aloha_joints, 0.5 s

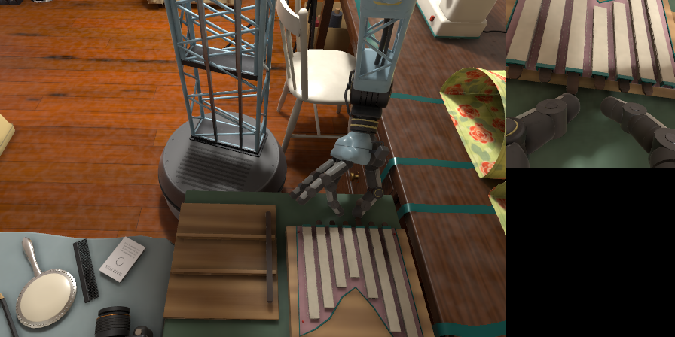R joints -48 85 24 104 51 -72 64, 434 511 43, 75 9 -66, 28 -94 18, 20, tips 0 -23 176, 30 124 157, 0 20 178, -30 124 157. Torso joints 772. Camera 852 396 706, -56 -16 -81, -30 95 2
[-0.833, 1.481, 0.418, 1.810, 0.887, -1.257, 1.116, 0.13, 0.000, -0.023, 0.176, 0.030, 0.124, 0.157, 0.000, 0.020, 0.178, -0.030, 0.124, 0.157, 0.772]

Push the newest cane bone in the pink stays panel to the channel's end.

[-0.820, 1.476, 0.412, 1.794, 0.880, -1.234, 1.099, 0.13, 0.000, -0.023, 0.176, 0.030, 0.125, 0.157, 0.000, 0.021, 0.178, -0.030, 0.124, 0.157, 0.772]
